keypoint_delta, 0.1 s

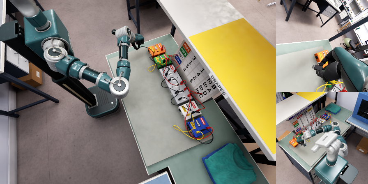R -40 746 659, 13 99 -10, 54 1 84, 4, tips 16 34 125, 16 60 126, 7 45 63, -10 43 56, -22 42 51. Base. Camera 1723, -5 92 38, 100 5 0

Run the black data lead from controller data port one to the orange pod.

R534507541522490470523490459t501516495i503484494m500500500r500500500l500500500 B500500500
